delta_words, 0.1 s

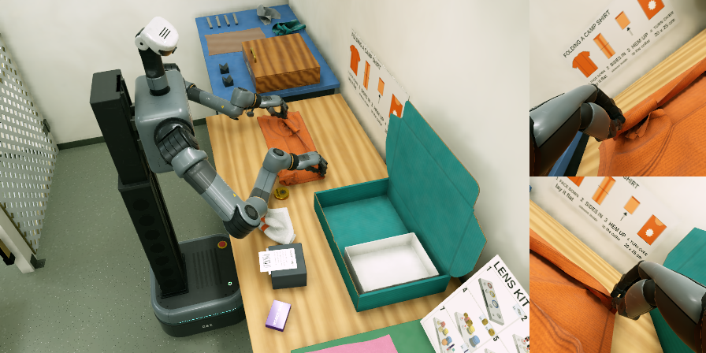R 139 1178 1262, 42 90 13, 86 -44 27, 0, tips 17 44 121, 24 57 125, 6 56 124, -13 52 121. L 9 1151 1595, 41 91 10, -88 42 -22, 0, tips 16 -49 120, 24 -54 124, 6 -53 124, -13 -49 121. Base. Camera 1214, -4 69 72, 100 6 0

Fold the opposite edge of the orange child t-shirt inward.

R left 6 down 4 near 2 tipaway 1 ccw 1 tipright 2t503522489i499483493m500494497r500500500 L left 17 down 9 near 2 ccw 1 tipright 2t505482491i499516493m500507497r500499500 B500500500
